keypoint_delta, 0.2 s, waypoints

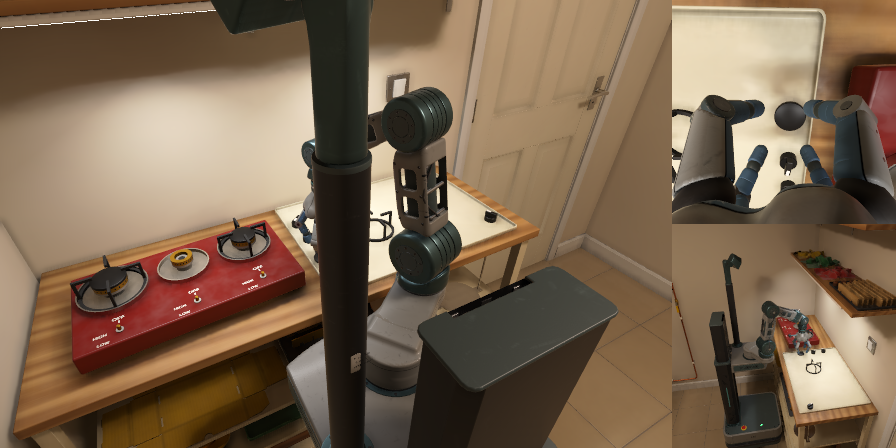R -44 647 856, 0 100 0, -95 0 30, 75, tips 0 -47 157, 47 0 157, 0 47 157, -47 0 157. Base. Camera 711, -2 57 82, 100 3 0

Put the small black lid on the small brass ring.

R500504500504501499496501502t500500500i500500500m500500500r500500500 B500500500
